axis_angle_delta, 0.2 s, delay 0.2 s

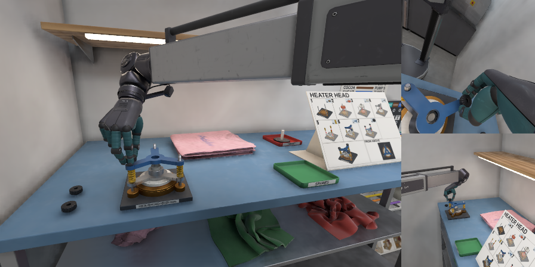R 507 508 118, 0 0 -100, -96 28 0, 21, tips 16 28 122, 23 63 123, 6 64 123, -8 28 64, -17 31 56. Base. Camera 72 425 291, 95 -18 -26, -18 -98 2

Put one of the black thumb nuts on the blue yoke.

position: 0.0 0.0 -0.1; rotation: 0.00 0.01 -1.00 52.6; gripper: 0.6; thumb: 0.2 1.8 -0.6; index: -0.1 -0.9 -0.2; middle: -0.1 -0.9 -0.4; ring: 0.0 0.0 0.0; little: 0.1 0.0 0.1
base: 0.0 0.0 0.0
